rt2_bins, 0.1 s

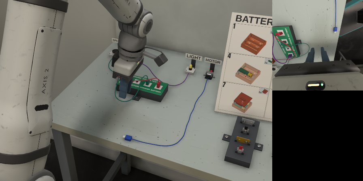R 491 -171 96, 2 15 -99, -93 36 4, 22. Camera -281 -212 680, 80 1 -60, 0 -100 -1

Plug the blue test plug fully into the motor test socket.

0 115 125 125 147 120 128 204
